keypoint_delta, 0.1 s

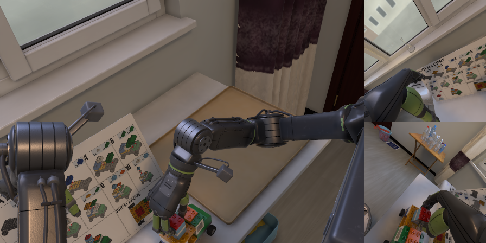R -81 688 400, 2 100 0, -69 1 -72, 25, tips 12 26 124, 24 66 125, 8 67 125, -10 43 56, -22 42 51. L -279 470 337, 0 100 0, 84 0 -54, 96, tips 15 12 123, 21 -106 124, 4 -106 125, -13 -107 122, -28 -104 102. Base. Camera 835, -6 67 74, 100 9 0

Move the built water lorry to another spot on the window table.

R497510495490500489510500510t504535485i497481493m498483492r500500500l500500500 L500500500500500501501500501 B500500500
